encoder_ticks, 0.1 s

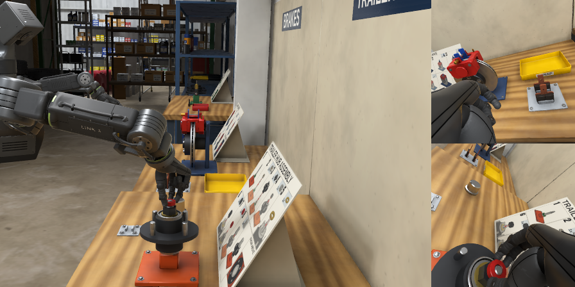R joints 54 115 -71 79 145 -66 -77, 288 -633 1016, 1 0 -100, 87 49 1, 21, tips 13 22 104, 21 55 105, 5 56 105, -9 36 47, -18 35 43. L joints 64 79 -54 101 95 -60 20, 521 359 1042, -2 -34 -94, -100 8 -1, 37, tips 12 -5 95, 13 -73 96, 5 -36 62, -9 -34 55, -18 -33 49. Torso joints 709. Base. Camera -178 -1560 1368, 52 83 -21, 85 -53 2
2662,3360,1236,2942,3693,1298,1172,21,13,22,104,21,55,105,5,56,105,-9,36,47,-18,35,43,2771,2952,1437,3193,3126,1369,2276,37,12,-5,95,13,-73,96,5,-36,62,-9,-34,55,-18,-33,49,709,0,0,2048

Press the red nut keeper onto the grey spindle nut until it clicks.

2661,3360,1237,2942,3693,1298,1172,26,13,19,104,21,58,106,5,58,105,-9,35,47,-18,35,43,2771,2952,1437,3193,3126,1369,2276,37,12,-5,95,13,-73,96,5,-36,62,-9,-34,55,-18,-33,50,709,0,0,2048
